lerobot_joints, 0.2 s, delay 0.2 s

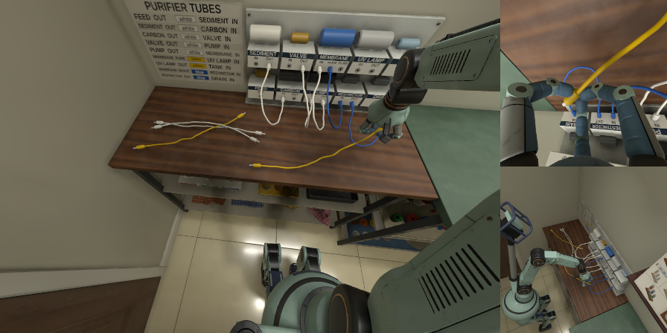R joints 13 8 104 -11 43 -51, 473 -152 126, 22 -22 -95, 70 71 -1, 7, tips 0 -24 131, 4 -1 132, -6 0 132. Torso joints 173. Base. Head 6 60. Camera 45 217 565, 49 5 -87, 10 -100 0
{"j1.pos": 13.1, "j2.pos": 8.0, "j3.pos": 104.2, "j4.pos": -10.9, "j5.pos": 42.5, "j6.pos": -51.1, "grip.pos": 5, "thumb_x.pos": 0.0, "thumb_y.pos": -24.4, "thumb_z.pos": 130.6, "index_x.pos": 4.3, "index_y.pos": -0.7, "index_z.pos": 131.7, "middle_x.pos": -5.9, "middle_y.pos": -0.2, "middle_z.pos": 132.0, "t1.pos": 172.9, "forward.pos": 0.0, "left.pos": 0.0, "turn_left.pos": 0.0, "pan.pos": 5.6, "tilt.pos": 60.3}

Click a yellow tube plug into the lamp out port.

{"j1.pos": 15.8, "j2.pos": 12.6, "j3.pos": 90.8, "j4.pos": 2.8, "j5.pos": 48.2, "j6.pos": -91.0, "grip.pos": 11, "thumb_x.pos": 0.0, "thumb_y.pos": -18.4, "thumb_z.pos": 127.7, "index_x.pos": -12.6, "index_y.pos": -7.1, "index_z.pos": 116.3, "middle_x.pos": 13.1, "middle_y.pos": -7.7, "middle_z.pos": 115.6, "t1.pos": 172.9, "forward.pos": 0.0, "left.pos": 0.1, "turn_left.pos": 0.0, "pan.pos": 5.6, "tilt.pos": 60.2}
